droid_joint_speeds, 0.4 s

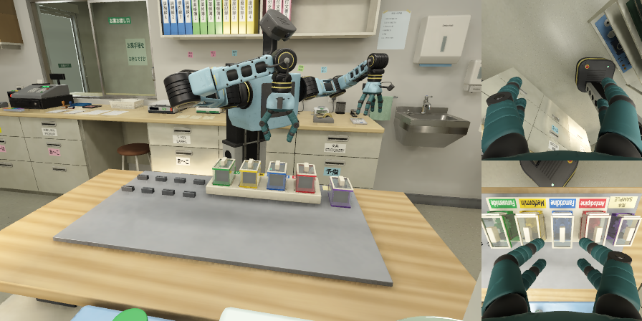R joints 106 68 -83 124 108 -105 16, 370 -247 1064, 0 0 -100, 74 67 0, 50, tips 18 -33 131, 19 33 131, -19 33 131, -19 -33 131. L joints 116 102 -88 125 -78 116 -65, 301 420 1065, 0 0 -100, 0 -100 0, 112, tips 19 66 131, 19 -66 131, -19 -66 131, -19 66 131. Torso joints 672. Base. Camera 961 -855 1281, -74 58 -34, 61 79 0

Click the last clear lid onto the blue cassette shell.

done
